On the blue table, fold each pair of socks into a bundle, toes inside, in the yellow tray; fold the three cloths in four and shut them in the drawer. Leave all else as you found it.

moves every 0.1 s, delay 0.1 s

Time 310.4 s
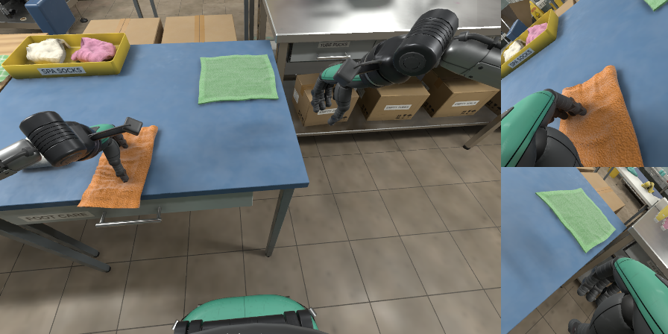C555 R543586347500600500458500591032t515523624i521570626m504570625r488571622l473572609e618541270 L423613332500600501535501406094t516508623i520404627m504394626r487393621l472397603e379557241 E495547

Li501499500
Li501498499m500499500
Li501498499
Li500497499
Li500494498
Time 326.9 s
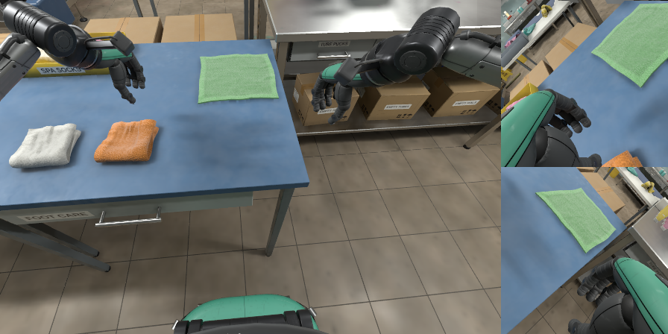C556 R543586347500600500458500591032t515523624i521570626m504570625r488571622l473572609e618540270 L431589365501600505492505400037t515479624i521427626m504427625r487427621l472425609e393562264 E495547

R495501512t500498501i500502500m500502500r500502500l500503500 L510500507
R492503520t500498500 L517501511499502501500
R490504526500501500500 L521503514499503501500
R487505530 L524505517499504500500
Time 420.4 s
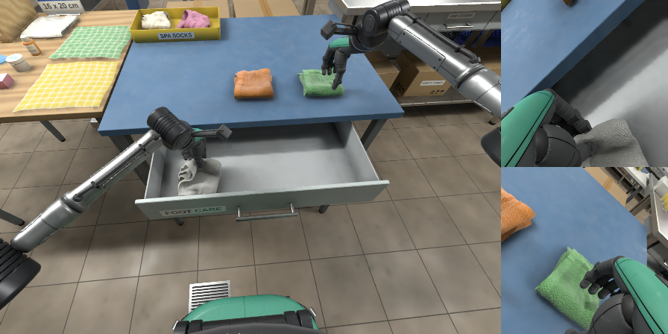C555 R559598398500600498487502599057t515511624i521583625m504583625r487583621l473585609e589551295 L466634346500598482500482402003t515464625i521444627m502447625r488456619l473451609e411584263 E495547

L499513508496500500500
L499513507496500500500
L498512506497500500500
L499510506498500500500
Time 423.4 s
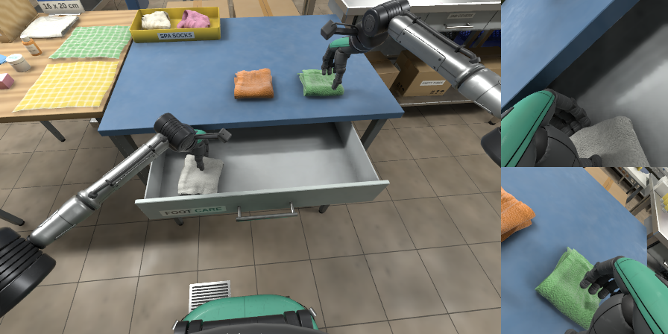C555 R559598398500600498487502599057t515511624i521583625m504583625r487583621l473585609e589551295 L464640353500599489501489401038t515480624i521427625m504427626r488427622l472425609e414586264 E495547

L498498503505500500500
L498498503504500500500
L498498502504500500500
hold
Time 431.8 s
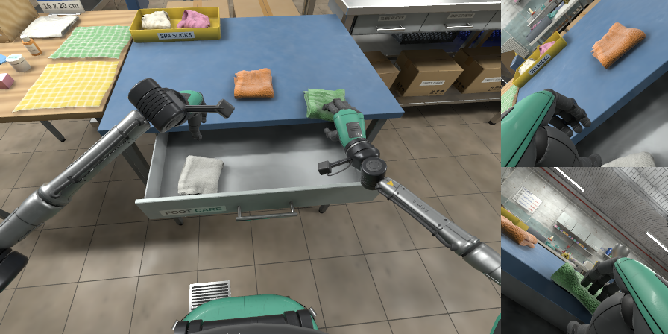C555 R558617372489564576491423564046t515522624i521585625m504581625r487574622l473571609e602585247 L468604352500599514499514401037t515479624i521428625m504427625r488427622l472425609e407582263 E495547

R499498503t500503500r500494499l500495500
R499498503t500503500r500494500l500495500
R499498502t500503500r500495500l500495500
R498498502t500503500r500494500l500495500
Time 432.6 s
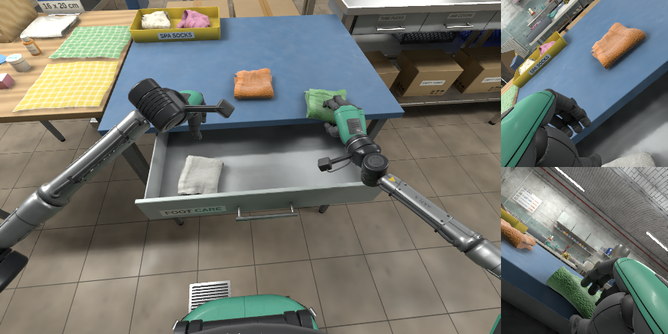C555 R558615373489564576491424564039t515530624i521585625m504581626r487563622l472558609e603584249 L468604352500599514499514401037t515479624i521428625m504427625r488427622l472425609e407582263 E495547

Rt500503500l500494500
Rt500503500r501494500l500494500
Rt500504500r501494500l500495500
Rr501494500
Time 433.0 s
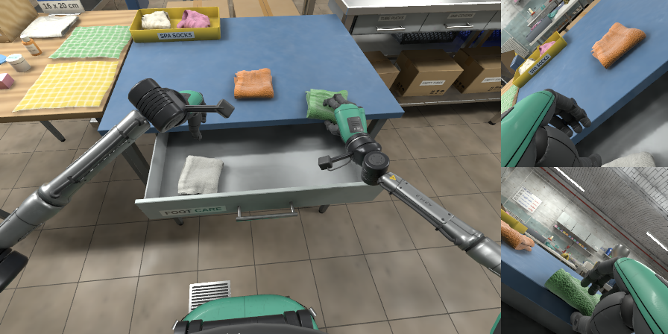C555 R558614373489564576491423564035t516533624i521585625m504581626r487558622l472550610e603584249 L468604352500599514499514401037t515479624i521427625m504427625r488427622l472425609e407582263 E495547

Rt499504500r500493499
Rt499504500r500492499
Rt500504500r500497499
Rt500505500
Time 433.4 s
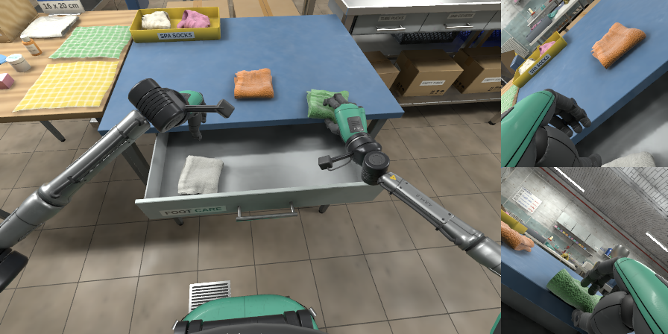C555 R558614374489564576491423564032t515537625i521585625m504581626r487555623l472549610e603584249 L468604352500599514499514401037t515479624i521428625m504427625r488427622l472425609e407582263 E495547

Rt500505500r501499498
Rt501505498i500492500m500492500
Ri501490501m499492502
Ri502485499m500486497
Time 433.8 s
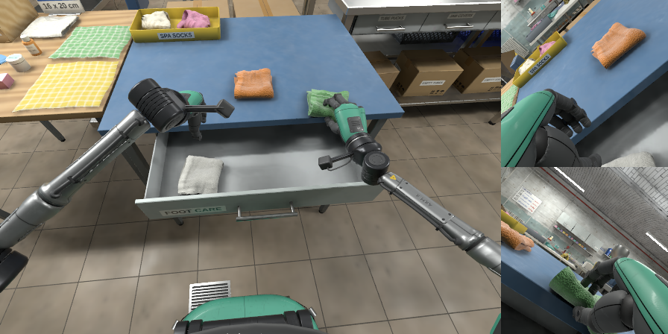C555 R558614373489564576491423564020t516543624i521579626m504575626r487557622l472549610e603584249 L468604352500599514499514401037t515479624i521428625m504427625r488427622l472425609e407582263 E495547

Ri501485498m500485495
Ri500486498m501485495
Ri499488498m501488497
Ri499488497m501488496
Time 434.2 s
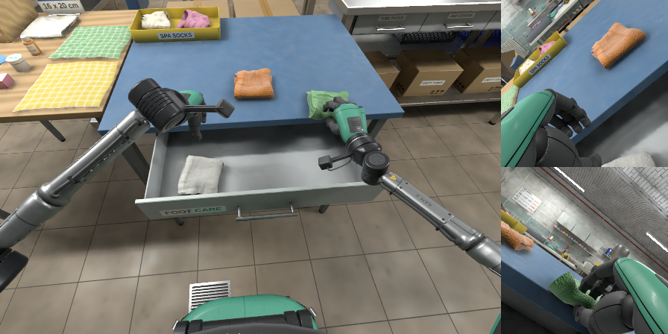C555 R558614373489564576491423564009t516540624i522565625m504563623r487556622l472549610e603584249 L468604352500599514499514401037t515479624i521428625m504427625r488427622l472425609e407582263 E495547

Ri499487496m500488495
Ri499487496m500488495
Ri499488496m501488495
Ri498488496m501488495
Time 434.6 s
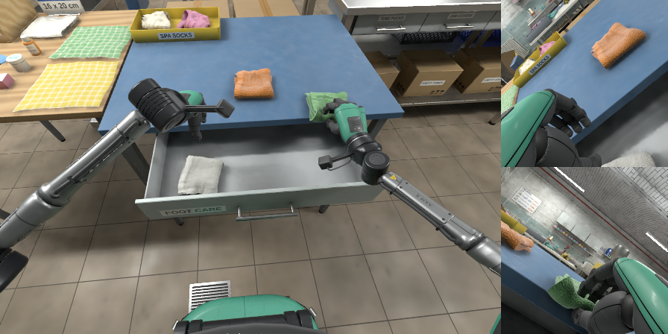C555 R558614374489564576491423564006t516536625i522558623m504556622r487555622l472549610e603584249 L468604352500599514499514401037t515479624i521428625m504427625r488427622l472425609e407582263 E495547

Ri498488495m501488494
Ri499487495
Ri499487495
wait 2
R498501499500500500500
R498499497
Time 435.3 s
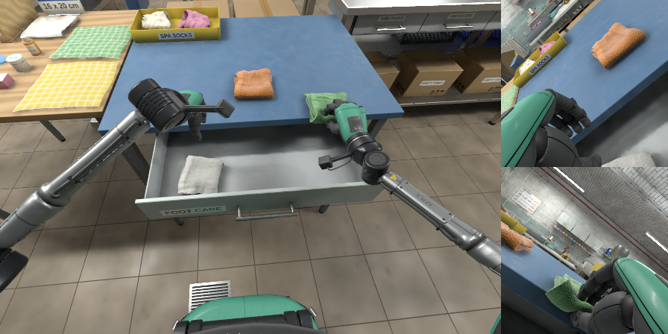C555 R558613373489564576491423563006t516533625i521555623m504554622r488554621l472549610e603584249 L468604352500599514499514401037t515479624i521427625m504427625r488427622l472425609e407582263 E495547

R498496494501500500500
R499493491
R498493487
R498494484
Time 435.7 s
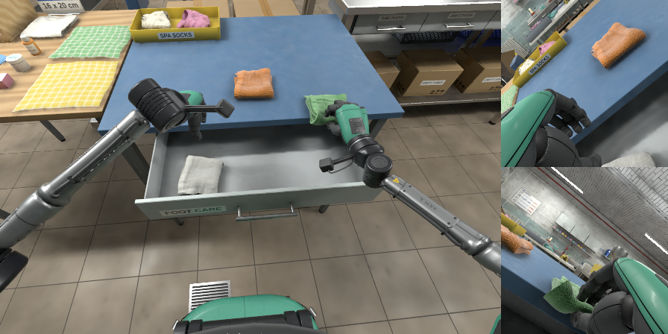C555 R557611370489563577491423563006t516533626i521554623m505553621r488554621l472549610e606582245 L468604352500599514499514401037t515479624i521427625m504427625r488427622l472425609e407582263 E495547

R497497483499500500500
R498498483498500500500
R498498483497500500500
R498498483497500499500
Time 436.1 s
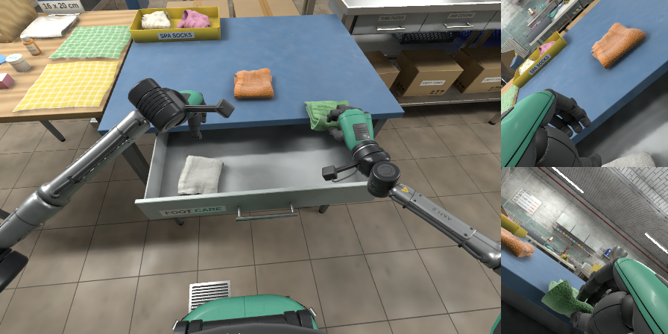C555 R557610361489565575491424565006t516532626i521553623m505553621r488554621l472549610e610578241 L468604352500599514499514401037t515479624i521428625m504427625r488427622l472425609e407582263 E495547

R498499483496500499500e514483493
R498500483495500499500e514481495
R498499484493500499500e515478498
R498499485491500499500e516474501
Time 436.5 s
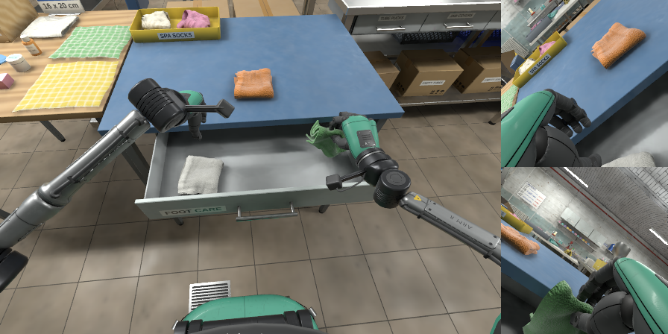C555 R557609354490570571490428569006t516532626i521553623m505552621r488554621l472549610e616571240 L468604352500599514499514401037t515479624i521427625m504427625r488427622l472425609e407582263 E495547

R498499487489500498500
R498499490487499498500
R498499491486499498500
R499499492487499498500
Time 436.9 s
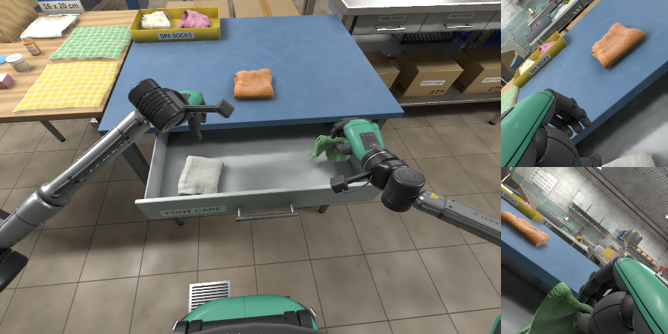C555 R556609347491582556488443581006t516531626i520552622m505551620r488554621l472549610e621560243 L468604352500599514499514401037t515479624i521428625m504427625r488427622l472425609e407582263 E495547

R499500493487499498500
R499500494486499498500
R498500494486499497500
R499501494487500497500
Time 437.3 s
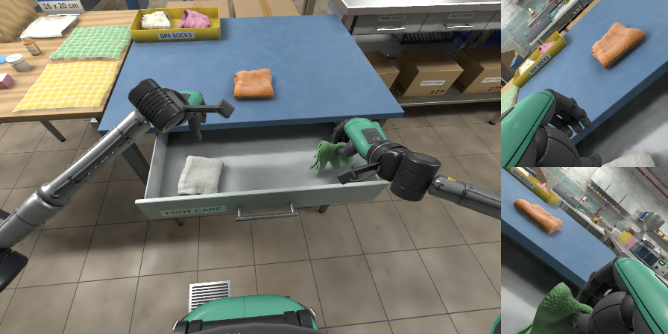C555 R556609343494592539485461591006t516531626i520552622m505551620r488554621l472549610e623553247 L468604352500599514499514401037t515479624i521428625m504427625r488427622l472425609e407582263 E495547

R498503494487500498500
R498504495487499498500
R499503497488499498500
R499503497490499498500
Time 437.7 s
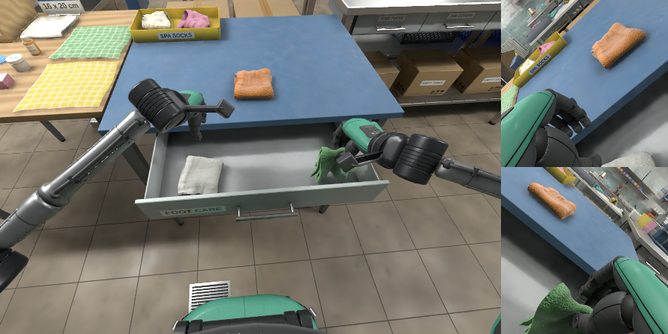C555 R556611340496597523483476596006t516531626i520552622m505550620r488554621l472549610e623552249 L468604352500599514499514401037t515479624i521428625m504427625r488427622l472425609e407582263 E495547

R498503498493500499500
R498502500495500499500
hold
hold
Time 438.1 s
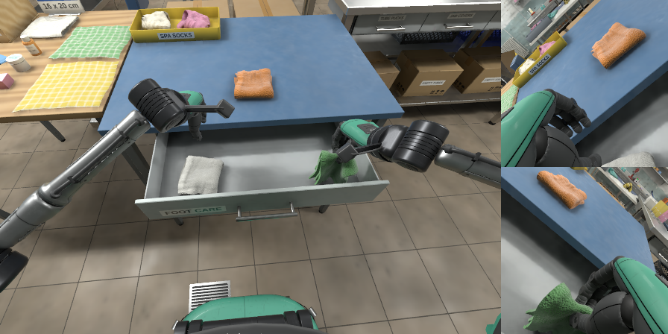C555 R556611339498599514483486597006t516530626i520551622m505550619r488554621l472549610e622554251 L468604352500599514499514401037t515479624i521427625m504427625r488427622l472425609e407582263 E495547

hold
hold
hold
hold
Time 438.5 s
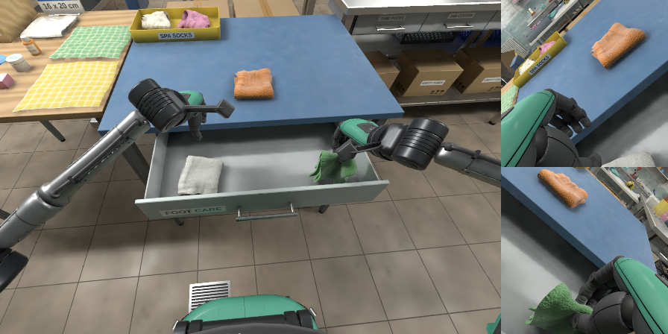C555 R556611339498599514483486597006t516530626i520551622m505550619r488554621l472549610e622554251 L468604352500599514499514401037t515479624i521428625m504427625r488427622l472425609e407582263 E495547

hold
hold
hold
hold
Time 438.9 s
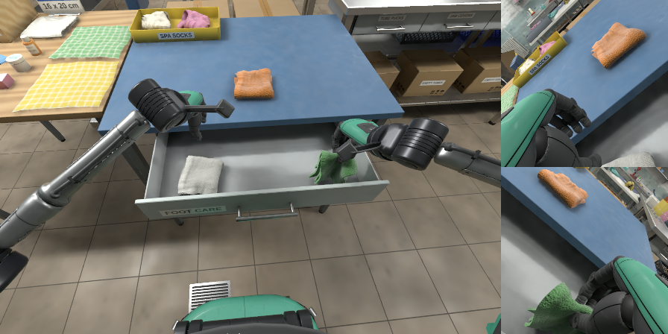C555 R556611339498599514483486597006t516530626i520551622m505550619r488554621l472549610e622554251 L468604352500599514499514401037t515479624i521428625m504427625r488427622l472425609e407582263 E495547

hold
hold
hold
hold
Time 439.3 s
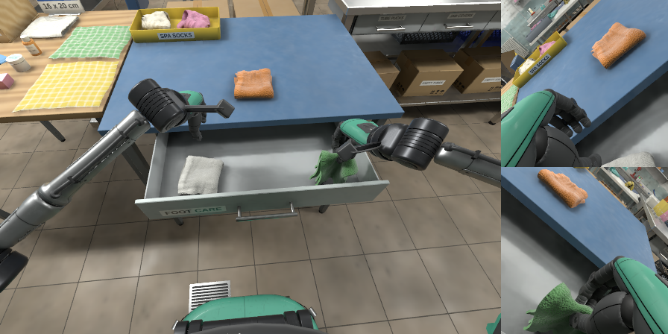C555 R556611339498599514483486597006t516530626i520551622m505550619r488554621l472549610e622554251 L468604352500599514499514401037t515479624i521428625m504427625r488427622l472425609e407582263 E495547

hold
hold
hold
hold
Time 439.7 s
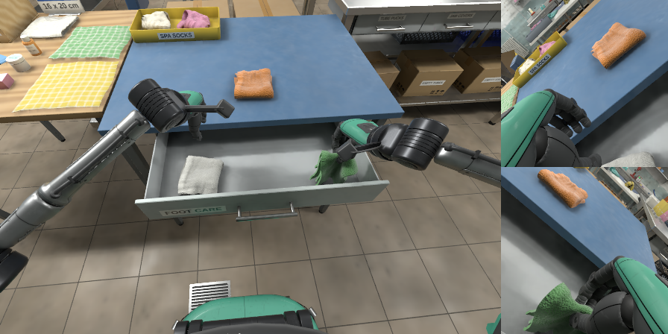C555 R556611339498599514483486597006t516530626i520551622m505550619r488554621l472549610e622554251 L468604352500599514499514401037t515479624i521427625m504427625r488427622l472425609e407582263 E495547

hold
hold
R499503501499500500500
R499506501
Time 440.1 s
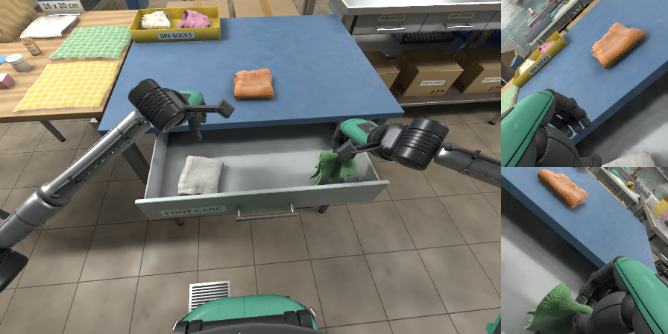C555 R556612339498599513483486598006t516530626i520551622m505550619r488554621l472549610e622554251 L468604352500599514499514401037t515479624i521428625m504427625r488427622l472425609e407582263 E495547

R499509501498500500500
R498512501497500499500
R498513502496500499500
R499514504495500499500
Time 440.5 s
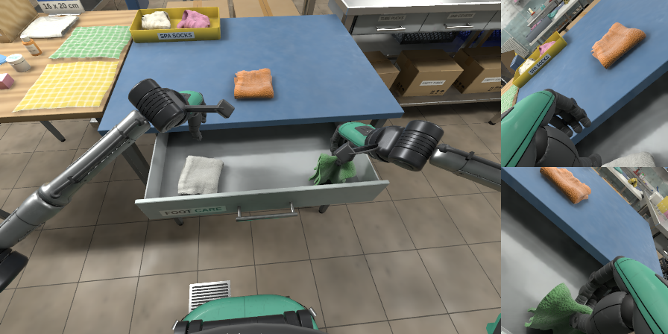C555 R556616339498599510483490598005t516530626i520551622m505550619r488554621l472549610e620557252 L468604352500599514499514401037t515479624i521428625m504427625r488427622l472425609e407582263 E495547

R498512508495501499500
R497509512495501499500
R497508514494501499500
R497508515495501499500
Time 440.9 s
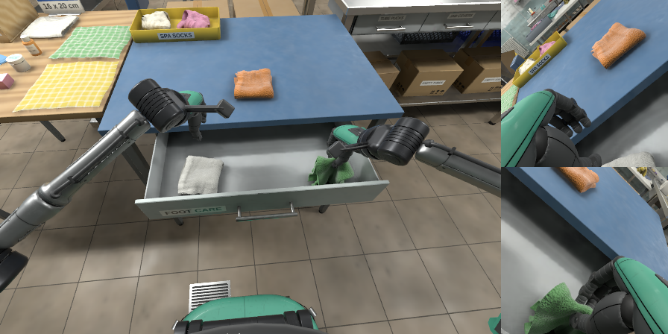C555 R556620342500600503483497599005t516530626i520551622m505550619r488554621l472549610e616563256 L468604352500599514499514401037t515479624i521428625m504427625r488427622l472425609e407582263 E495547

R497509514495501499500
R498510513495501499500
R498511512495501499500
R498511511496501499500
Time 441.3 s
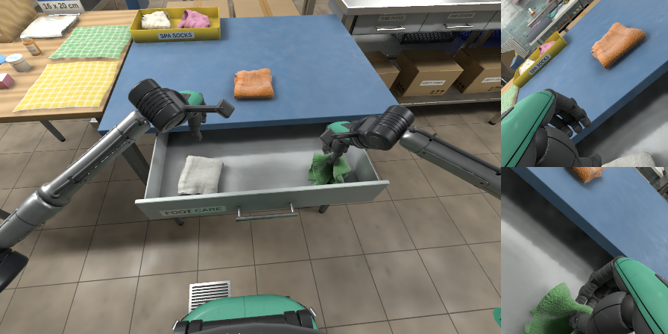C555 R555624347501600495485505599005t516530626i520551622m505550619r488554621l472549610e611568261 L468604352500599514499514401037t515479624i521428625m504427625r488427622l472425609e407582263 E495547

R498511511496501499500
R497512511496500499500
R497512511496500499500
R498513510496500499500
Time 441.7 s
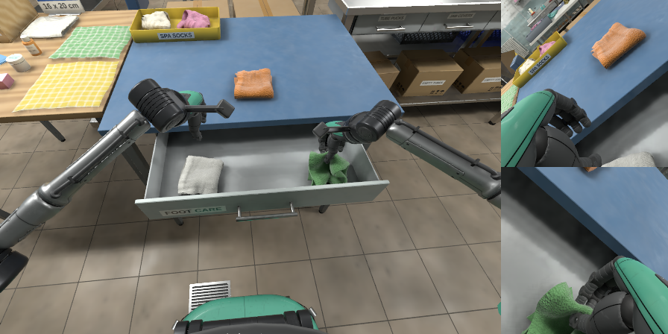C555 R555629351502599488486512598005t516530626i520551622m505550619r488554621l472549610e606571266 L468604352500599514499514401037t515479624i521428625m504427625r488427622l472425609e407582263 E495547

R499513509496500499500
R499513509495500499500
R498513509496500499500
R498513508496500499500
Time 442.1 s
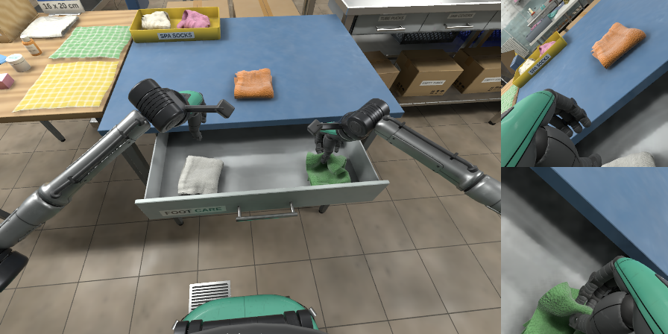C555 R554635355503598481486519597005t516530626i520551621m505550619r488554621l472549610e601574270 L468604352500599514499514401037t515479624i521428625m504427625r488427622l472425609e407582263 E495547

R499512507497500499500
R499510506497500500500
R499508504
R499506503499500499500
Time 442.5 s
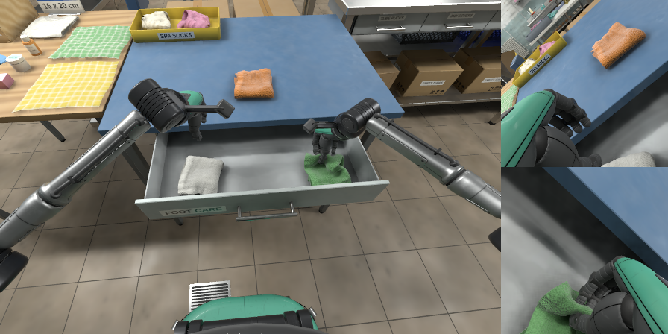C555 R554639357503597477486524596005t516530626i520551621m505549619r488554621l472549610e598575273 L468604352500599514499514401037t515479624i521428625m504427625r488427622l472425609e407582263 E495547

hold
hold
R499501501
hold
Rt499504498i501511504m499513507r500507500l500506500
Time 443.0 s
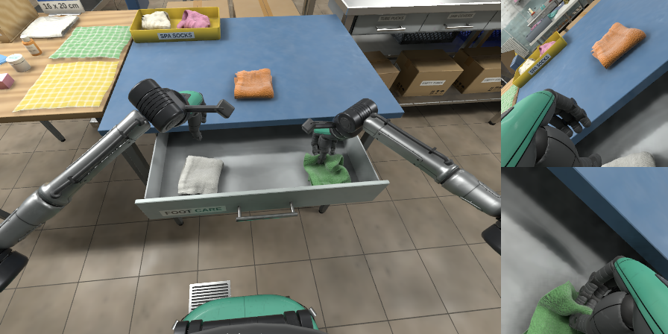C555 R554640357504597476486524596006t516529626i520551621m505550619r488555621l472549610e597575273 L468604352500599514499514401037t515479624i521428625m504427625r488427622l472425609e407582263 E495547

Rt499498498i501520505m499521508r500512500l500517500
R499501502501500501500t499491497i501527503m499528506r500516500l499522500
R499501503503500501500t499488498i500523501m500524502r500512500l500515500
R499502503504500500500t500493499i500517499m500517500r500507500l501509500
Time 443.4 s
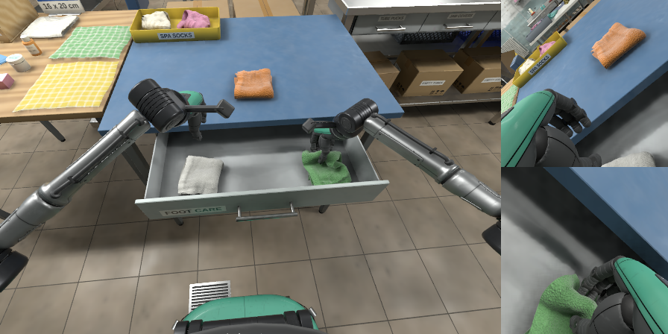C555 R554639358503598478486522597038t515523623i521575625m504576626r488570621l472570610e598575273 L468604352500599514499514401037t515479624i521428625m504427625r488427622l472425609e407582263 E495547

R500503504504500500500t500498501l501505499
R501503504504500501500i500504500m500503500
R501502504504501501500i500500501m500499500
R500501504504501500500i500497501m500497500l500501500
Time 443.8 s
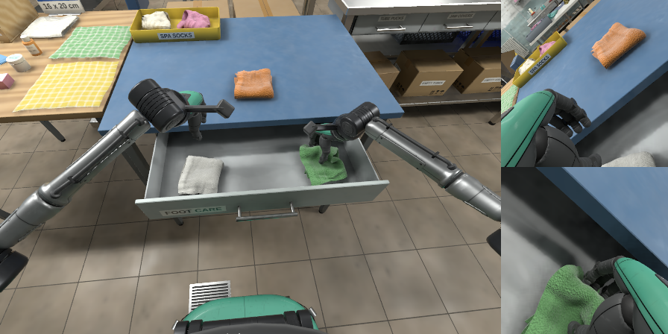C555 R554639360502599486486514598046t515521624i521581625m504582626r488573621l473575609e599576271 L468604352500599514499514401037t515479624i521428625m504427625r488427622l472425609e407582263 E495547

R500500505505500500500t501513498i500496500m500499499r500504500l500505500
R500500505505500501500t503527492i499487498m500494498l500504500
R501499504505500501500t504538485i499480496m500489498r500501500l500501500
R500499503504500501500t503526489m500489499r500497500l500497500
